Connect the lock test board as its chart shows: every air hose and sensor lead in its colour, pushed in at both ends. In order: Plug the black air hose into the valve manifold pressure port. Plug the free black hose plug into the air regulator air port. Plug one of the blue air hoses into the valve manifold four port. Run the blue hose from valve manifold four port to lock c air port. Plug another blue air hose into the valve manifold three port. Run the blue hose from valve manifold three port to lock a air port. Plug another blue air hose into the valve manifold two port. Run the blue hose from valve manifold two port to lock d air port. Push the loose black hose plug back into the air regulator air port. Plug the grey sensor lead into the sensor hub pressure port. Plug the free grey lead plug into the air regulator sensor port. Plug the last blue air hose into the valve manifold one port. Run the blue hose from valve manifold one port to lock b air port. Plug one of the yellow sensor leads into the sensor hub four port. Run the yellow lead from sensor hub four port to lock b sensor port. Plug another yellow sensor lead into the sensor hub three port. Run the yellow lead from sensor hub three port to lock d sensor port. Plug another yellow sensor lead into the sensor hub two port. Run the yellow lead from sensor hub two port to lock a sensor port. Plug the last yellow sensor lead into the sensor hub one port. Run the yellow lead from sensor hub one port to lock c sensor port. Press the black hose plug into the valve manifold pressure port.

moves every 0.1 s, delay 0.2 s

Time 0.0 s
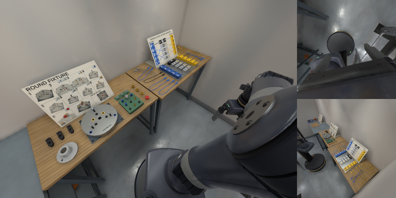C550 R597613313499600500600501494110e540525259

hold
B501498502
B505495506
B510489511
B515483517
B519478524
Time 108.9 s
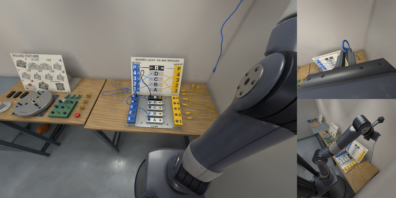C550 R587510381505562578600500494012e552527278

hold
hold
hold
hold
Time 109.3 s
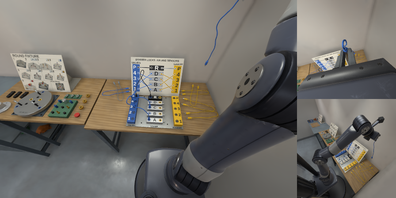C550 R587510381505562578600500494012e552527278

hold
hold
hold
hold
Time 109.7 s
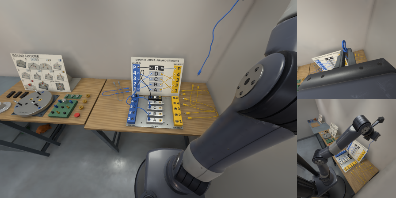C550 R587510381505562578600500494012e552527278

hold
hold
hold
hold
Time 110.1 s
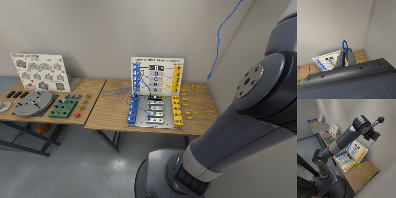C550 R587510381505562578600500494012e552527278

hold
hold
B500504500
B500511500
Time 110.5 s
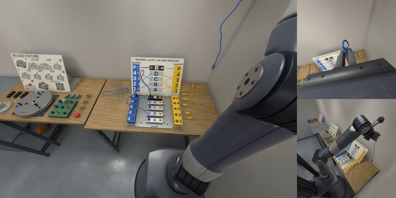C550 R587510381505562578600500494012e552527278

B500521500
B500531500
B500539500
B500547500
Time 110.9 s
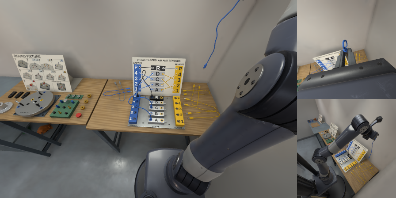C550 R587510381504562578600500494012e549527278

B500554500
B500559500
B500563500
B500566500
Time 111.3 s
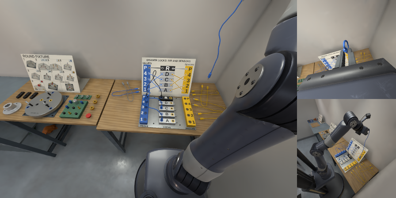C550 R587510381505562578600500494012e548527278

B500569500
B500568500
B500567500
B500565500
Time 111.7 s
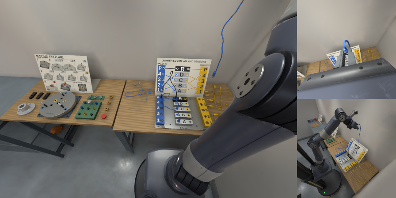C550 R587510381505562578600500494012e549527278

B500560500
B500556500
B500550501
B500542501
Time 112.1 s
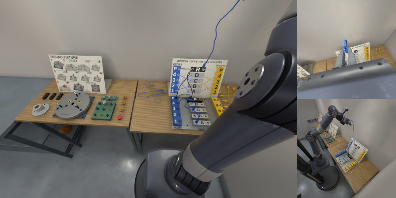C550 R587510381505562578600499494012e549527278

B500533500
B500524500
B500515500
hold
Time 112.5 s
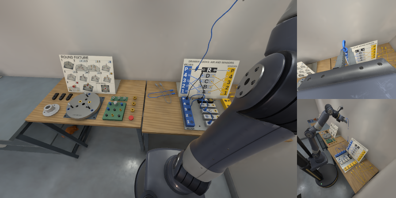C550 R587510381505562578600499494012e552527278

hold
hold
hold
hold
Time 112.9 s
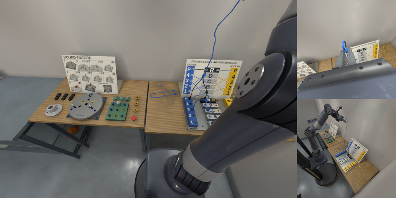C550 R587510381505562578600500494012e552527278

R497502497500499500500
R492506495500498500500
R484511491499496500500
R478516487498494500500
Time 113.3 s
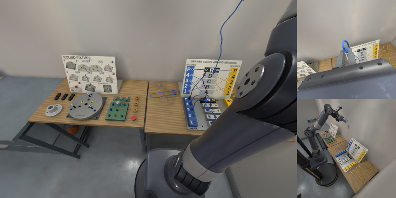C550 R586511380504562578600500495012e551526275

R473519484498492500500
R469523482498490500500
R466525481498490500500
R464527479497489500500
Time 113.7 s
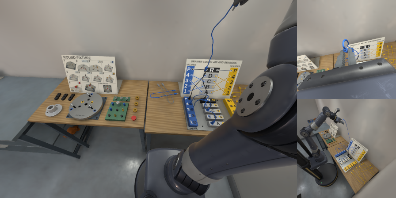C550 R576518375496564577600499505012e544525264

R461528478497488500500
R460529478497488500500
R459530478497488500500
R459531477497488500500
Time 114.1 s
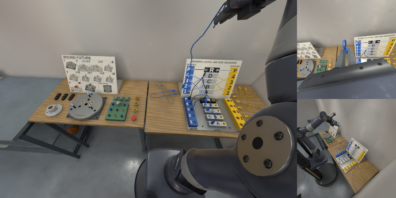C550 R560530365484566573598499522012e538526250

R459531477497488499500
R459530477497487499500
R459530477497487499500
R460531478497488499500
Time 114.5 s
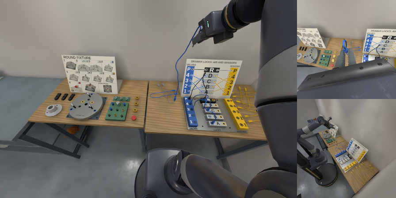C550 R542544355473569567592499539012e536528237

R462532479498489500500
R466534481498490500500
R474539486498492499500
R484544493499494499500
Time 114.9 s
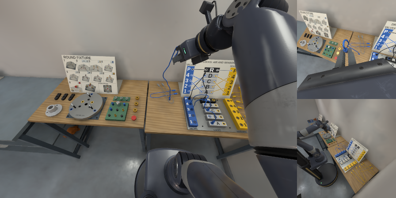C550 R524558346463572559584500554012e541531228

R492545503
R497545512
R499540519
R499536524
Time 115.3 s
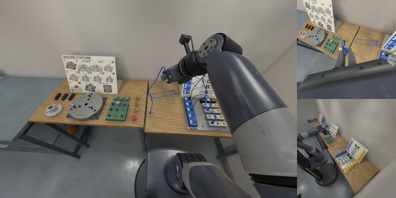C550 R518577344459573555580499560012e543531229

R498533525
R498531525
R499529524
R501529523500500500500
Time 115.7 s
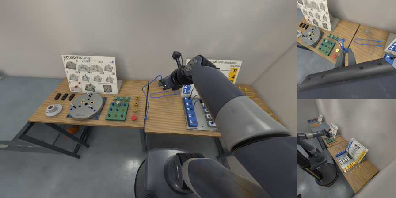C550 R517593355459573555580500560012e543527243

R504529521
R508529519
R513529517500501500500
R517526513500502500500
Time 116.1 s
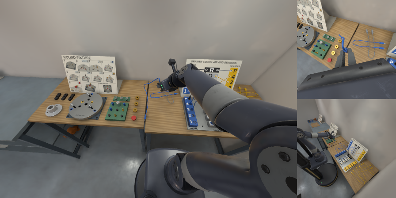C550 R518607366459573555580500560012e543525259

R523519505499506500500
R530510496499510499500
R538502486499514499500
R545496478499516499500
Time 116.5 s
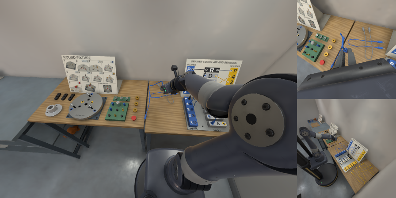C550 R526616369463574556584500555012e543525265

R550496474498516499500
R553498472498516499500
R554501472498516499500
R553506472497516499500
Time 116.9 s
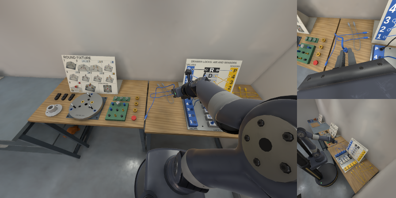C550 R546615360477575562594500534012e540525254

R550514474497516499500
R546522477497516499500
R537531481498514499500
R528537485498512499500
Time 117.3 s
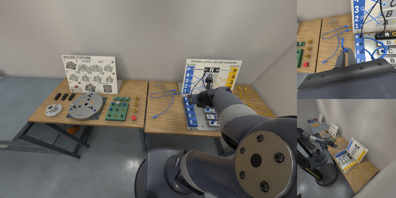C550 R571620348494577563600500508012e537525253

R518537491498508500500
R510534495499505500500
R505530498
R502526499
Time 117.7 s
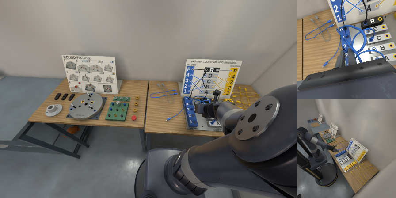C550 R579634344502578562600500496012e545525264

R500519499499501500500
R500511499
R500505500500500500500
hold
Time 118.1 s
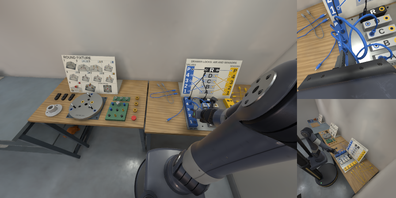C550 R580644343504579561600500494012e551526272

hold
hold
hold
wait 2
R501501501
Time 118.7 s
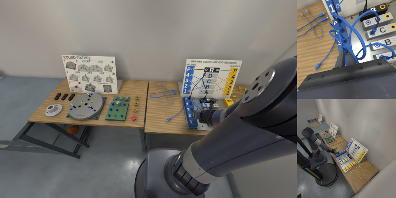C550 R580645343504579562600500494012e551526273

hold
hold
hold
R500502499
R500504499501500501500
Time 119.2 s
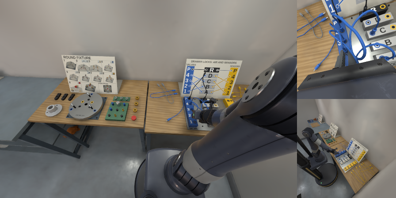C550 R580645343504579562600500494012e552526273

R500507499
R500509499
R499509499
R500507499
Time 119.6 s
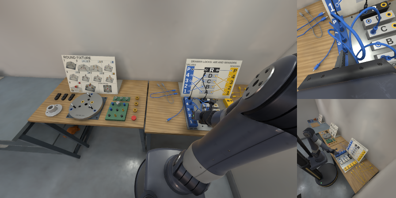C550 R580648343503578562600501494012e554527276

R500506500
R500505500
hold
R500503500500500501500
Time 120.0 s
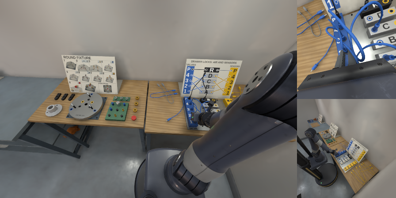C550 R580650343503578563600500494012e557527279

hold
hold
R500505500
R500509500
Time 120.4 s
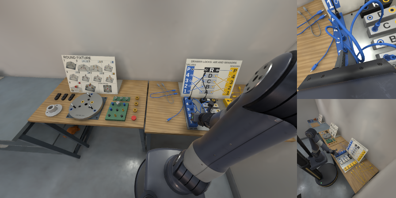C550 R580651343503577563600501494012e557528279

R500512500
R500514500
hold
R500509499
